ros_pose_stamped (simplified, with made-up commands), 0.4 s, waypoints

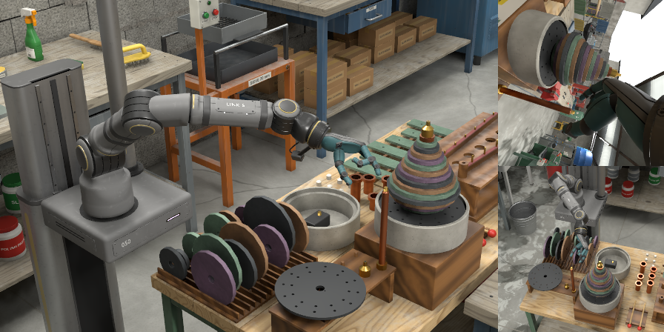R 681 236 299, 77 -35 -53, 48 87 14, 37, tips 13 5 105, 13 73 106, 5 37 62. Base. Camera 1501 -949 1089, -62 63 -47, 73 68 -4
pose: {position: {x: 0.6809, y: 0.2363, z: 0.2986}, orientation: {x: 0.252, y: 0.838, z: -0.062, w: 0.481}}
gripper: {position: 0.0372}
thumb: {thumb_x: 0.0129, thumb_y: 0.0053, thumb_z: 0.1045}
index: {index_x: 0.0129, index_y: 0.0734, index_z: 0.1057}
middle: {middle_x: 0.0054, middle_y: 0.0368, middle_z: 0.0623}
base: {forward: 0.0000, left: 0.0000, turn_left: 0.000}

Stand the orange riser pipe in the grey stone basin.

pose: {position: {x: 0.7159, y: 0.2456, z: 0.2808}, orientation: {x: 0.251, y: 0.836, z: -0.061, w: 0.483}}
gripper: {position: 0.0249}
thumb: {thumb_x: 0.0129, thumb_y: 0.0126, thumb_z: 0.1046}
index: {index_x: 0.0129, index_y: 0.0641, index_z: 0.1052}
middle: {middle_x: 0.0054, middle_y: 0.0368, middle_z: 0.0622}
base: {forward: 0.0001, left: -0.0001, turn_left: 0.000}
